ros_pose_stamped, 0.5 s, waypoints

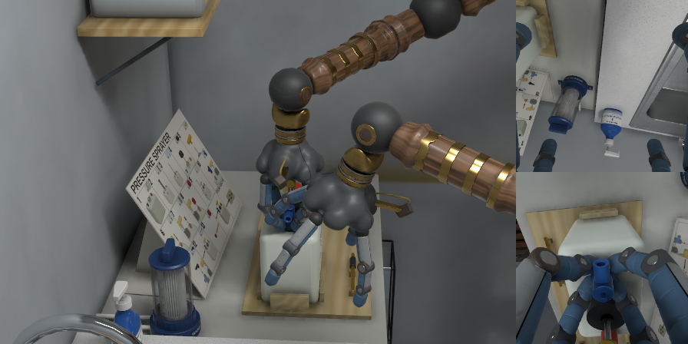R 556 359 207, 2 -1 -100, 90 -43 3, 21, tips 0 -20 177, 21 0 178, 0 20 177, -19 0 179. L 403 543 268, 36 5 -93, -91 23 -35, 195, tips 0 110 179, 110 0 179, 0 -110 179, -110 0 179. Base. Camera -191 1672 1084, 47 -76 -45, -86 -52 -3
right_pose: {position: {x: 0.5565, y: 0.3587, z: 0.2075}, orientation: {x: 0.845, y: 0.535, z: 0.007, w: 0.012}}
right_gripper: {position: 0.0209}
right_thumb: {thumb_x: 0.0000, thumb_y: -0.0202, thumb_z: 0.1773}
right_index: {index_x: 0.0213, index_y: 0.0002, index_z: 0.1782}
right_middle: {middle_x: -0.0001, middle_y: 0.0203, middle_z: 0.1775}
right_ring: {ring_x: -0.0190, ring_y: -0.0001, ring_z: 0.1788}
left_pose: {position: {x: 0.4026, y: 0.5432, z: 0.2680}, orientation: {x: -0.613, y: 0.768, z: -0.098, w: 0.159}}
left_gripper: {position: 0.1954}
left_thumb: {thumb_x: 0.0000, thumb_y: 0.1098, thumb_z: 0.1788}
left_index: {index_x: 0.1098, index_y: 0.0000, index_z: 0.1788}
left_middle: {middle_x: 0.0000, middle_y: -0.1098, middle_z: 0.1788}
left_ring: {ring_x: -0.1098, ring_y: 0.0000, ring_z: 0.1788}
base: {forward: 0.0000, left: 0.0000, turn_left: 0.000}

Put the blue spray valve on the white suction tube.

right_pose: {position: {x: 0.5566, y: 0.3583, z: 0.2068}, orientation: {x: 0.845, y: 0.534, z: 0.008, w: 0.012}}
right_gripper: {position: 0.0236}
right_thumb: {thumb_x: 0.0000, thumb_y: -0.0215, thumb_z: 0.1774}
right_index: {index_x: 0.0224, index_y: 0.0002, index_z: 0.1783}
right_middle: {middle_x: -0.0001, middle_y: 0.0214, middle_z: 0.1776}
right_ring: {ring_x: -0.0200, ring_y: 0.0000, ring_z: 0.1789}
left_pose: {position: {x: 0.4028, y: 0.5433, z: 0.2677}, orientation: {x: -0.613, y: 0.768, z: -0.098, w: 0.159}}
left_gripper: {position: 0.1708}
left_thumb: {thumb_x: 0.0000, thumb_y: 0.0950, thumb_z: 0.1790}
left_index: {index_x: 0.0926, index_y: 0.0000, index_z: 0.1792}
left_middle: {middle_x: 0.0000, middle_y: -0.0926, middle_z: 0.1791}
left_ring: {ring_x: -0.0926, ring_y: 0.0000, ring_z: 0.1792}
base: {forward: 0.0000, left: -0.0001, turn_left: 0.000}
